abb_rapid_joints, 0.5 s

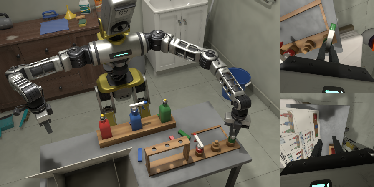R joints 84 82 -68 107 -86 106 -78, 370 -411 282, 0 1 -100, -97 -24 0, 34. L joints 79 46 -93 46 93 -76 148, 553 442 95, 3 -2 -100, 52 85 0, 13. Torso joints 415. Base. Camera 1187 -176 1101, -72 18 -67, 29 95 -6
T_ROB_R: MoveAbsJ [84.3,81.6,-67.8,106.9,-85.5,105.8,-78.4], vmax, fine, tool0;
T_ROB_R: g_MoveTo 34.1;
T_ROB_L: MoveAbsJ [79.4,46.3,-93.1,45.9,93.4,-75.6,147.7], vmax, fine, tool0;
T_ROB_L: g_MoveTo 13.3;
Set_torso [414.9];
Set_base [0.0,0.0,0.0];

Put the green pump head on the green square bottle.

T_ROB_R: MoveAbsJ [84.0,81.8,-68.0,107.0,-85.7,105.3,-78.5], vmax, fine, tool0;
T_ROB_L: MoveAbsJ [84.4,49.5,-92.3,52.0,92.3,-80.8,148.5], vmax, fine, tool0;
T_ROB_L: g_MoveTo 8.7;
Set_torso [417.6];
Set_base [-0.1,0.0,0.0];
